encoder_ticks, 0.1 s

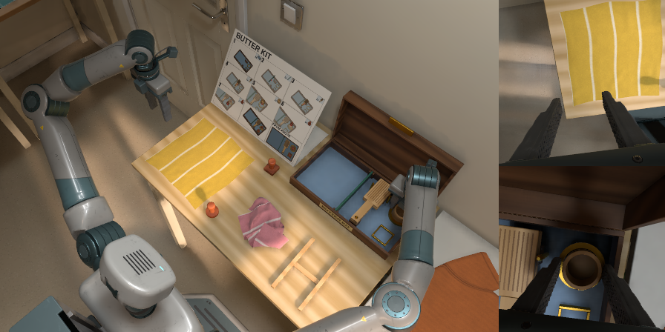R joints 106 30 -101 60 -81 86 -150, 799 -285 44, 16 0 -99, 0 -100 0, 62. L joints 146 64 -111 102 -60 113 -140, 456 437 230, 0 0 -100, 0 -100 0, 60. Torso joints 452. Base. Camera 74 -357 1259, 36 38 -85, 70 -71 -2
3253,2386,902,2732,1121,3028,336,62,3707,2771,782,3206,1367,3339,457,60,452,0,0,2048

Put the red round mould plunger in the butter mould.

3290,2381,913,2750,1134,3066,359,62,3708,2772,782,3206,1367,3339,457,60,452,0,0,2048
